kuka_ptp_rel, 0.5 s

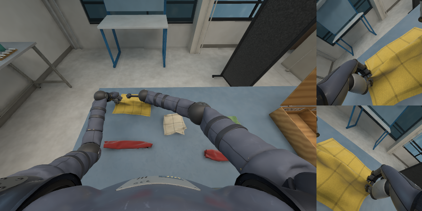R joints 58 -6 -86 51 24 -62 75, 621 87 66, 0 0 -100, 100 -4 0, 0, tips 17 44 122, 22 58 125, 4 58 125, -13 53 122, -28 55 109. L joints 23 13 2 73 -163 60 169, 631 315 50, 1 0 -100, -100 6 -1, 0, tips 16 -45 121, 21 -59 124, 4 -58 124, -13 -56 122, -28 -57 109. Torso joints 834. Base. Head 0 54. Camera 123 0 715, 58 0 -81, 0 -100 0

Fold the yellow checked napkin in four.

L: PTP_REL {A1 1.33, A2 0.47, A3 -0.03, A4 0.72, A5 0.37, A6 2.86, A7 -0.13}
